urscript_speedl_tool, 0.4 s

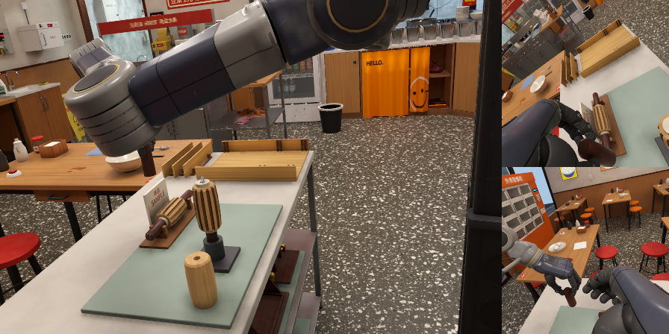R -102 125 960, -25 67 -70, -94 0 34, 76, tips 15 1 124, 21 92 126, 4 92 125, -13 93 122, -27 93 108. L -272 264 881, 0 100 0, -6 0 -100, 18, tips 15 -29 124, 24 -63 126, 6 -62 125, -10 -43 56, -22 -42 50. Base. Camera 581, -4 36 93, 99 12 0

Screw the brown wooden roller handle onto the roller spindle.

speedl(in_tool([0.059, 0.001, -0.053, 0.00, 0.00, 0.00]), a=5) # right
rq_move(54) # right
set_thumb([0.000, 0.000, 0.000]) # right
set_index([0.000, 0.000, 0.000]) # right
set_middle([0.000, 0.000, 0.000]) # right
set_ring([0.000, 0.000, 0.000]) # right
set_little([0.000, 0.000, 0.000]) # right
speedl(in_tool([0.000, 0.001, -0.080, 0.00, 0.00, 0.00]), a=5) # left
rq_move(246) # left
set_thumb([0.000, 0.000, 0.000]) # left
set_index([0.000, 0.000, 0.000]) # left
set_middle([0.000, 0.000, 0.000]) # left
set_ring([0.000, 0.000, 0.000]) # left
set_little([0.000, 0.000, 0.000]) # left
set_base([0.000, 0.000, 0.000])
